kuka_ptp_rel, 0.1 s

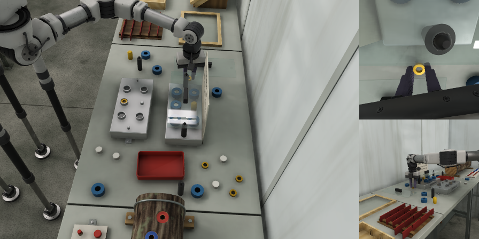R joints -74 89 94 81 90 87 52, 732 325 32, -1 1 -100, -87 -50 1, 23. Torso joints 627. Base. Camera 984 -621 968, -18 60 -78, 94 33 4

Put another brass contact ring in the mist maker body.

PTP_REL {A1 -0.60, A2 1.63, A3 -1.28, A4 0.92, A5 -1.45, A6 1.47, A7 -0.32}
GRIP(19.1)
